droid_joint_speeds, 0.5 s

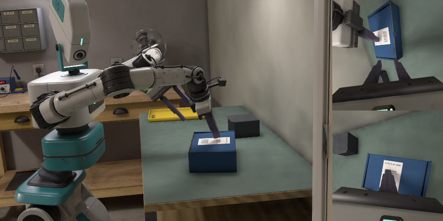R joints 113 23 -110 80 113 -59 52, 590 -38 99, 26 34 -90, 3 -94 -34, 0. L joints 112 25 -90 118 73 -91 2, 484 54 159, 63 0 -77, -77 1 -63, 46. Torso joints 276. Base. Camera 625 -1552 548, -14 96 -23, 99 12 -7

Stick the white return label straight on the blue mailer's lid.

[0.02, 0.02, -0.02, 0.05, 0.00, 0.02, 0.03, 0.99, 0.05, 0.27, 0.11, -0.38, 0.54, -0.07, -0.65, 0.53, 0.000, 0.000, 0.000, 0.000]
